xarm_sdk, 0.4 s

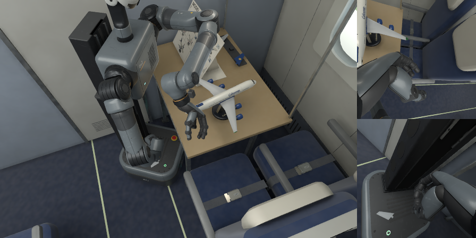R 76 -109 510, -2 1 -100, -72 69 2, 0, tips 17 39 107, 24 50 109, 6 44 69, -13 41 61. L 420 -289 1117, 17 -80 -58, -56 -56 61, 50, tips 17 -13 124, 27 -80 124, 6 -80 125, -13 -40 66. Base. Camera 530 -736 1939, -20 51 -84, 96 27 -6
right.set_servo_cartesian([75.6, -108.8, 510.4, 178.8, -0.5, -133.7])
right.set_gripper_position(0)
right.move_thumb(17.0, 38.6, 107.1)
right.move_index(24.2, 50.1, 108.6)
right.move_middle(5.6, 43.8, 68.6)
right.move_ring(-13.3, 41.2, 60.7)
left.set_servo_cartesian([419.8, -289.1, 1117.0, 133.3, -32.9, -14.9])
left.set_gripper_position(443)
left.move_thumb(16.9, -13.4, 123.7)
left.move_index(26.6, -79.9, 124.5)
left.move_middle(5.6, -79.8, 124.8)
left.move_ring(-13.1, -39.8, 66.5)
base.move(0.0, 0.0, 0.0)

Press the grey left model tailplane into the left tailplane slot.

right.set_servo_cartesian([75.8, -109.2, 548.8, 178.8, -0.5, -133.7])
right.move_thumb(17.3, 39.9, 106.0)
right.move_index(24.2, 48.6, 107.4)
right.move_middle(5.6, 43.8, 68.7)
right.move_ring(-13.4, 41.2, 60.8)
left.set_servo_cartesian([420.5, -289.4, 1156.1, 133.3, -32.9, -14.9])
left.set_gripper_position(447)
left.move_thumb(16.9, -12.6, 123.9)
left.move_index(26.7, -80.1, 124.4)
left.move_middle(5.6, -79.8, 125.1)
left.move_ring(-13.3, -39.8, 66.6)
